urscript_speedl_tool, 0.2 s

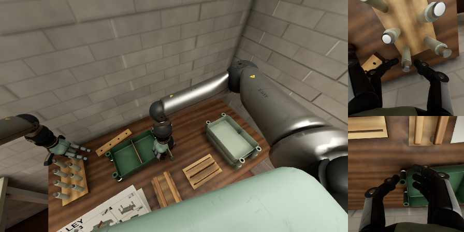R -45 667 282, -1 100 0, -86 0 -52, 27, tips 0 -23 145, 23 22 147, 0 22 147, -23 21 146. L -573 728 289, 0 100 0, -100 0 2, 31, tips 0 26 144, 23 -102 130, 0 -23 146, -23 -102 130. Base. Camera 831, 0 79 61, 100 0 0

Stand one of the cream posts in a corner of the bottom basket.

speedl(in_tool([0.000, 0.000, 0.000, 0.00, 0.00, 0.00]), a=5) # right
rq_move(200) # right
set_thumb([0.000, 0.000, 0.000]) # right
set_index([0.000, 0.000, 0.000]) # right
set_middle([0.000, 0.000, 0.000]) # right
set_ring([0.000, 0.000, 0.000]) # right
speedl(in_tool([0.000, -0.002, 0.053, 0.00, 0.00, 0.00]), a=5) # left
rq_move(204) # left
set_thumb([0.000, 0.000, 0.000]) # left
set_index([0.000, 0.000, 0.000]) # left
set_middle([0.000, 0.000, 0.000]) # left
set_ring([0.000, 0.000, 0.000]) # left
set_base([0.000, 0.000, 0.00])
